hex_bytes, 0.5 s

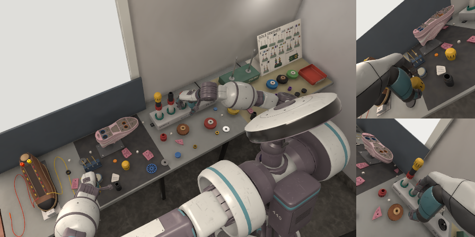R 56 1188 915, 0 100 0, -76 -1 65, 51, tips 21 22 153, 34 94 155, 9 94 155. L -412 1298 490, -1 100 1, 48 1 -88, 35, tips 21 -29 153, 34 -85 155, 9 -84 154. Base. Camera 1403, 1 81 58, 100 -1 0

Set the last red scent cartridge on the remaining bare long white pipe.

C809F1B668078005659238008008008008008008008008008B27A51F57EE8127FDD4880D7E47F97F48188017FB8107FD800800800
